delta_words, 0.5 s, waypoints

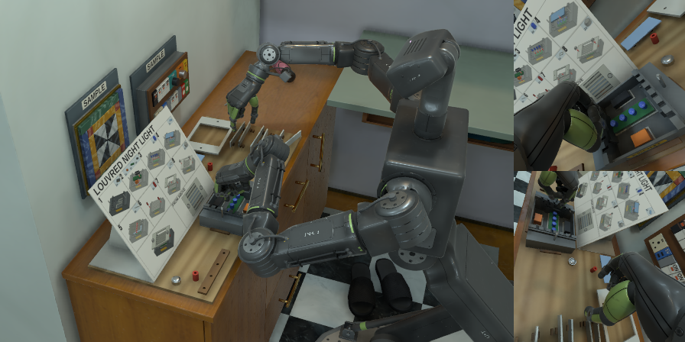R -25 1038 1600, 0 100 -1, -77 0 -64, 36, tips 15 11 124, 15 82 126, 6 43 74, -10 40 66, -22 39 59. L -58 1100 1322, -10 99 -6, 94 8 -33, 0, tips 25 -48 82, 17 -54 126, 6 -44 79, -10 -40 69, -24 -39 64. Base. Camera 1181, 1 61 80, 100 -2 0

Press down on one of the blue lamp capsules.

R right 0 open 1t500500500i500500500m500500500r500500499l500500500 L right 11 down 8 away 34 tipaway 2 cw 1 tipright 3t497503498i500506498m500501496r500500497l501500496 B500500500
